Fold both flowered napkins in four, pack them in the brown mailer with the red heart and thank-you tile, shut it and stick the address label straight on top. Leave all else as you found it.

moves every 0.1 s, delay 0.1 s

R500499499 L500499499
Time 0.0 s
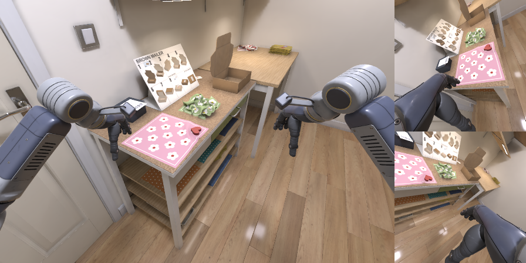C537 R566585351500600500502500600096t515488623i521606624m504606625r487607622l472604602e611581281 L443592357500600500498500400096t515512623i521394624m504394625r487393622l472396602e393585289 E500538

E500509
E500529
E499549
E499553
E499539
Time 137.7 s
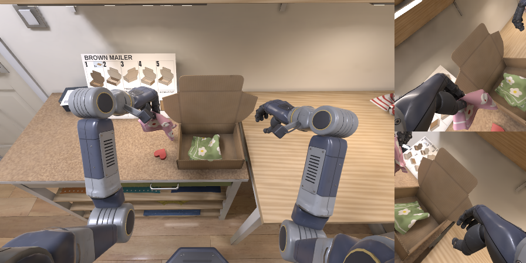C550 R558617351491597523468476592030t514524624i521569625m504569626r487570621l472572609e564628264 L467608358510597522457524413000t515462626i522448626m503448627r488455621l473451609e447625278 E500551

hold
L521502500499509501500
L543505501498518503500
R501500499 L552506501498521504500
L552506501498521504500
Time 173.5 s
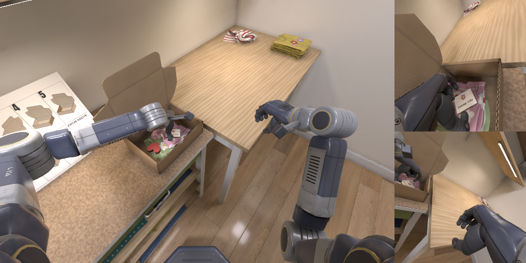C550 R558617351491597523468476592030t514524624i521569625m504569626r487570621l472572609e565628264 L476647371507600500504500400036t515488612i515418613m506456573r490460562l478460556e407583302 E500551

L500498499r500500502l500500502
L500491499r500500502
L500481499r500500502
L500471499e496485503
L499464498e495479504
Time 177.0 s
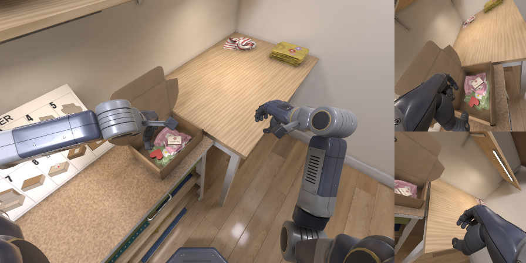C550 R558617351491597523468476592030t514524624i521569625m504569626r487570621l472572609e565628263 L467618340500600500494500400036t515489612i515418613m506457574r490460566l478461560e389567292 E500551

B504478536
R503500499 B505472545
B506468553
B508463560
B509460566
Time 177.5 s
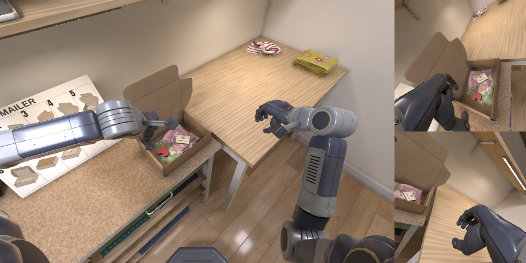C550 R558617351491597523468476592030t514524624i521569625m504569626r487570621l472572609e564628262 L467617340500600500494500400036t515489612i515418613m506457574r490460566l478461560e389567294 E500551

B509457572
B510455575
B511453577
B511453578
B511454578
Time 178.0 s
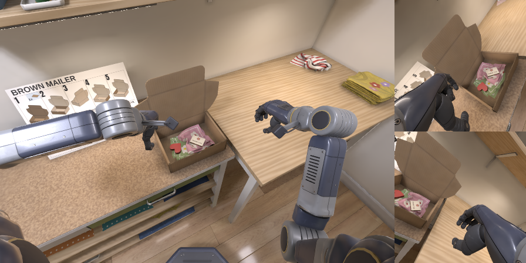C550 R558617351491597523468476592030t514524624i521569625m504569626r487570621l472572609e563628262 L467617341500600500494500400036t515489612i515418613m506457574r490460566l478461560e388567294 E500551

B510455576
B510456572
B509459568
B508463562
B507467555
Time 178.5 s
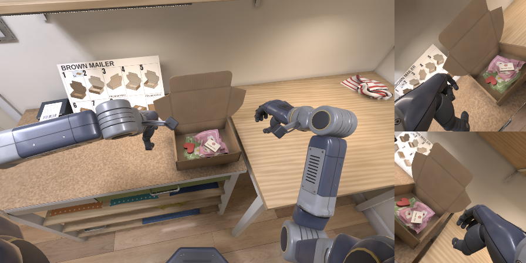C550 R558617351491597523468476592030t514524624i521569625m504569626r487570621l472572609e564628264 L467617340500600500494500400036t515489612i515418613m506457574r490460566l478461560e389567291 E500551

B506472547
B504477538
B503483528
B502489518
B501495509
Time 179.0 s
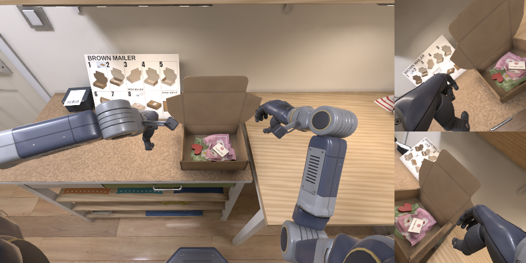C550 R558617351491597523468476592030t514524624i521569625m504569626r487570621l472572609e564628263 L466617340500600500494500400036t515489612i515418613m506457574r490460566l478461560e388567291 E500551

hold
hold
hold
hold
hold
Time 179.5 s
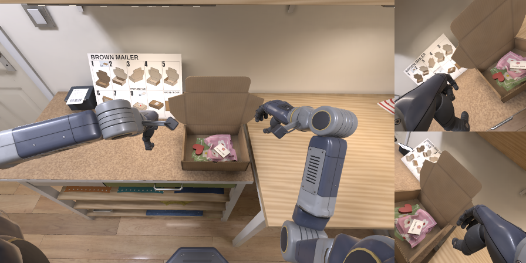C550 R558617351491597523468476592030t514524624i521569625m504569626r487570621l472572609e565628264 L467618340500600500494500400036t515489612i515418613m506457574r490460566l478461560e389567291 E500551

Li500499501
Lt501503504i501495506m499500508r500501503
Lt502511510i502487511m498494527r500502518l501502510
Lt498518511i504483510m498462547r498481546l500495533
Lt501518507i505483505m496440542r497450552l496466547
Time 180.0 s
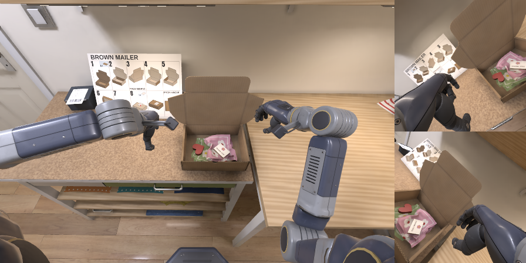C550 R558617351491597523468476592030t514524624i521569625m504569626r487570621l472572609e564628264 L467618340500600500494500400044t516493617i515411620m507457584r490462571l479462562e389567291 E500551

Lt500513502i505490501m499447523r495439536l491438533
Lt500506499m502473503r500452511
Lm502489499r501477499l498469496
Lr501489498l501489496
hold
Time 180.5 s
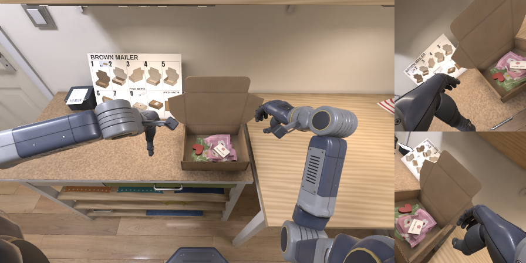C550 R558617351491597523468476592030t514524624i521569625m504569626r487570621l472572609e564628264 L467618340500600500494500400096t515512623i521396625m504398625r487398623l471403606e389567291 E500551

Ll500496498
Ll500497498
hold
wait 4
R520495500496506503500 L498492505500500497500t500491502i500504501m500504500r500504500l499504502
R538491503491511506500 L495486514500499494500t500483502i500512501m500512500r500512500l500511505
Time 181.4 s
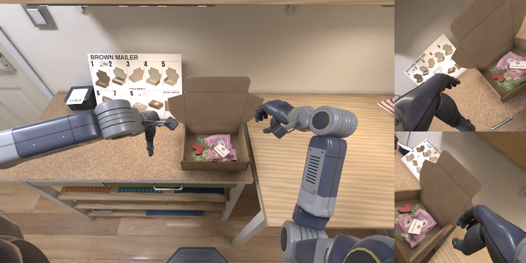C550 R559617351491597522469476592030t515524624i521569625m504569626r487570621l473572609e565628264 L467617340500600500493500400096t515512623i521396625m504394625r487393622l473398604e389567291 E500551

R536486519489513507500 L494485528500499493500t500485501m500512500l500511505
R526484536489513507500 L493487540500499493500t500489500i500507499m500512500r500511500l500512503e503500503
R518483544489513506500 L492488546500499493500t500492499i500507499m500512500r500511500l500512501e504499506
R511484545490512506500 L490489547500499493500t500489500i500509500m500512500r500512500l500510500e507500509
R497489541493510504500 L491489545500499493500t500488500i500511500m500512500r500511500l500509499e509502511
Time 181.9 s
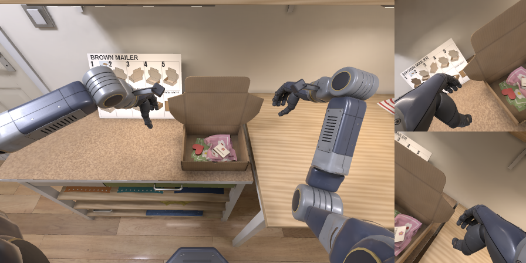C550 R575609366481598505495494600030t515524624i521569625m504569626r487570621l473572609e574617282 L463610360513599499495500400065t515492624i521412626m504412625r487411622l473419610e388567290 E500551

R484495534496507503500 L494490543501499493500t500489500i500511500m500512500r500512500l500508499e513501515
R485499519498503501500 L507495539501499495500t500491500i500511500m500512500r500512500l500503500
R494500505 L519500532t500501500i500501500m500501500r500506500l500499500
L517501517t500496499i500503499m500501499r500506500l500501500
L507500504501499500500t500498500i500505500m500503500
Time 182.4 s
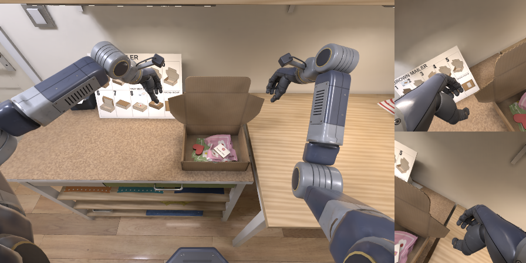C551 R571607378478597500503500600030t515524624i521569625m504569626r487570621l473572609e574607293 L467608381522598499496499400041t515481625i521424626m504426626r487427622l473425609e398567299 E500551

Lt500496500i500506500
L499499497t500497500i500504500
Lt500495499i500502499
Lt500498500i500502500e505516501
Lt500500501i500501500e510532501
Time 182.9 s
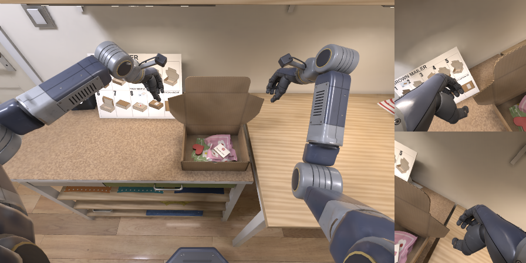C550 R571607378478597501503500600030t515524624i521569625m504569626r487570621l473572609e574607293 L468607382522598500497500400029t515475624i521431625m504430625r487430622l473428609e399567301 E500551

Lt500501501e514537501
Lt500501500e518536501
Li500499500e521534501
Le522531501
Le525529501
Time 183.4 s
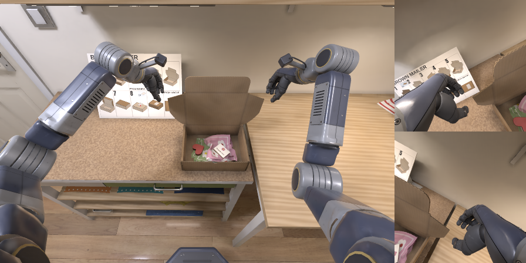C550 R571607378478597501503500600030t515524624i521569625m504569626r487570621l473572609e574607293 L468607382522597499497500400030t515476624i521431625m504430625r487430622l473428609e406586300 E500551

Le526526501
Le527523500
Le528520500
L500499499e529518501
Le530516501
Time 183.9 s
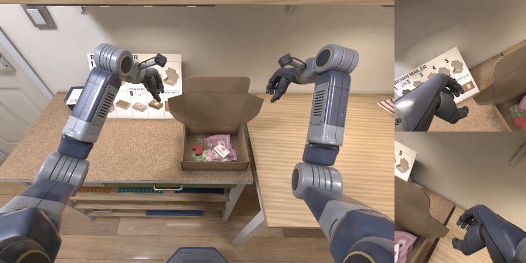C551 R571608378478597501503500600030t515524624i521569625m504569626r487570621l473572609e574607293 L468608382522597499497500400030t515476624i521430625m504430625r487430622l473428609e420600299 E500551

Le530513500
Le530510500
Le530509500
Le530506501
Le530504501
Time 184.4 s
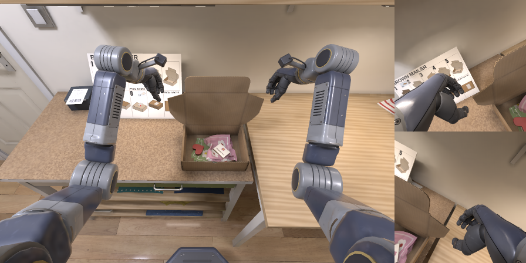C551 R571608378478597501503500600030t515524624i521569625m504569626r487570621l473572609e574607293 L468607382522597499497500400030t515476624i521430625m504430625r487430622l473428609e437608299 E500551

Le524502501
hold
hold
hold
R484505499t501501500m500499500r500498500l500498500 L515505499t500499500r500502500l500502500
